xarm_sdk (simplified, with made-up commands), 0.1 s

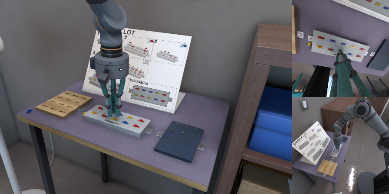R 613 -71 51, 1 0 -100, 87 -50 1, 13. Base. Camera 84 -426 441, 81 36 -46, 43 -90 4
arm.set_servo_cartesian([613.2, -71.4, 50.6, 179.7, -0.1, 60.3])
arm.set_gripper_position(84)
base.move(0.0, 0.0, 0.0)

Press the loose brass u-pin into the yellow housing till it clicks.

arm.set_servo_cartesian([613.5, -66.0, 49.6, 179.7, 0.0, 60.3])
arm.set_gripper_position(0)
